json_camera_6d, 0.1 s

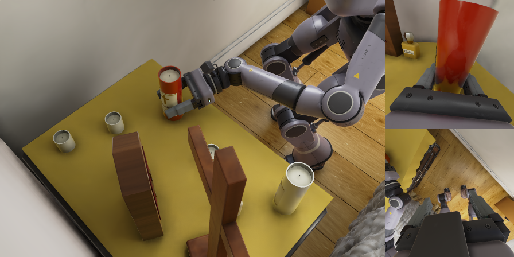R 63 -403 984, 2 55 84, -8 -83 55, 94. L -72 -68 955, -91 41 -2, -36 -77 52, 60. Camera 823, -2 -55 -84
{"right": {"position": [0.063, -0.403, 0.984], "rotation": [-0.997, 0.076, -0.031, -0.081, -0.833, 0.548], "gripper": 0.094}, "left": {"position": [-0.072, -0.068, 0.955], "rotation": [-0.201, -0.481, -0.853, -0.359, -0.774, 0.521], "gripper": 0.060}}

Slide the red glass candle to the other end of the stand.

{"right": {"position": [0.063, -0.404, 0.984], "rotation": [-0.997, 0.076, -0.031, -0.081, -0.832, 0.548], "gripper": 0.094}, "left": {"position": [-0.100, -0.097, 0.972], "rotation": [-0.200, -0.479, -0.855, -0.375, -0.769, 0.518], "gripper": 0.051}}
